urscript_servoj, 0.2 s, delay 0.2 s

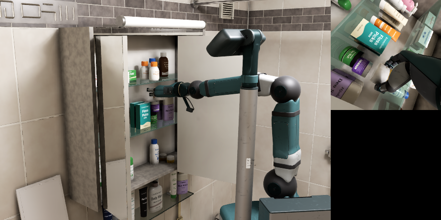R joints -46 -6 107 -6 -80, 494 401 372, 97 15 -17, -13 99 9, 53, tips 15 11 124, 21 78 126, 4 79 126. Torso joints 911. Camera -1052 516 623, 97 -9 -21, -9 -100 0
servoj([-0.7973, -0.0961, 1.8616, -0.1095, -1.3910])
rq_move(115)
set_thumb([0.015, 0.011, 0.124])
set_index([0.021, 0.078, 0.126])
set_middle([0.004, 0.079, 0.126])
set_torso([0.911])

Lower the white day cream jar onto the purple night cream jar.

servoj([-0.7848, 0.0323, 1.7435, -0.1243, -1.3967])
rq_move(154)
set_thumb([0.015, 0.022, 0.123])
set_index([0.021, 0.072, 0.125])
set_middle([0.004, 0.074, 0.125])
